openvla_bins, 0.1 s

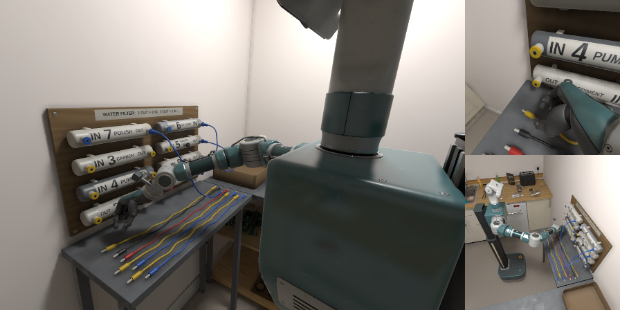R -376 239 706, -25 93 -25, -89 -12 43, 11, tips 15 28 124, 15 65 125, 7 43 74, -10 40 66, -21 39 60. Base. Camera 505, 5 -96 -27

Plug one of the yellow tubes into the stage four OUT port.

126 132 126 127 133 129 29 128 128 128 128 128 128 128 128 128 128 128 128 128 128 128 128 128 128
